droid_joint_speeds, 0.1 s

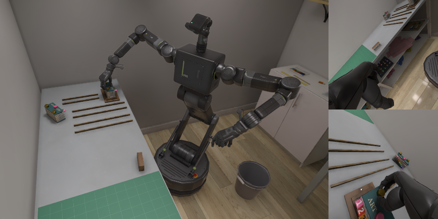R joints 53 109 -84 100 117 -23 -28, 301 -584 918, 0 0 -100, 100 4 0, 18, tips 16 31 124, 24 64 126, 6 63 125, -10 42 56, -22 42 51. L joints 43 100 -59 118 115 -42 -44, 327 377 967, 0 0 -100, -64 77 0, 52, tips 15 -1 124, 15 -93 125, 6 -44 74, -9 -40 66, -21 -39 60. Torso joints 337. Base. Camera 1196 576 1811, -66 -45 -61, -60 80 6

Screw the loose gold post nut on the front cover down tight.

[-0.85, 0.13, 0.50, 0.26, -1.21, 0.52, 1.95, 0.97, 0.000, 0.000, 0.000, 0.000, 0.000, 0.000, 0.000, 0.000, 0.000, 0.000, 0.000, 0.000, 0.000, 0.000, 0.000, 0.00, 0.00, 0.00, 0.00, 0.00, 0.00, 0.00, 0.45, 0.000, 0.000, 0.000, 0.000, 0.000, 0.000, 0.000, 0.000, 0.000, 0.000, 0.000, 0.000, 0.000, 0.000, 0.000, 0.000, 0.000, 0.000, 0.00]
